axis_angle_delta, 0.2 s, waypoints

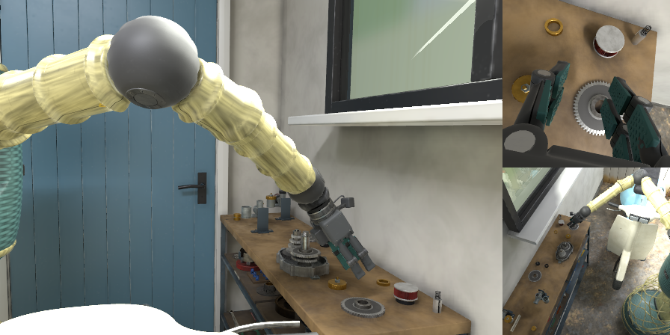R 767 -663 94, 52 -26 -81, -45 -89 0, 51. Base. Camera -21 -1199 401, 65 76 -9, 76 -65 2

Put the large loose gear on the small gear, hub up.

position: -1.4 -4.1 -4.1; rotation: -0.08 0.02 -1.00 2.2
base: 0.0 0.0 0.0
